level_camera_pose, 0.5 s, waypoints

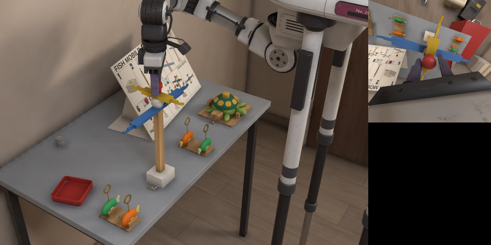R -81 696 1187, -1 100 0, -8 0 -100, 40. Base. Camera 1040, 0 57 82, 100 0 0
R480674547499600500492500400040 B500500500

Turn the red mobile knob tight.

R480674547499600500588501452040
